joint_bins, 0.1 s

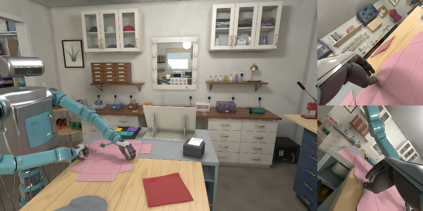R joints 51 41 -75 100 114 -27 -66, 413 -16 21, 7 50 -86, 12 86 50, 11, tips 15 34 124, 21 60 126, 4 60 126. L joints 68 5 -82 43 5 -15 67, 709 3 20, 45 -21 -87, -79 36 -50, 11, tips 15 -34 124, 21 -60 125, 4 -60 125. Torso joints 347. Base. Camera 1005 -979 585, -12 97 -22, 99 12 -1

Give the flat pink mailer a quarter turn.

128 128 128 128 128 128 128 32 128 128 128 128 128 128 128 128 128 128 128 128 129 128 128 128 33 128 129 128 128 128 128 128 128 128 128 128 128 128
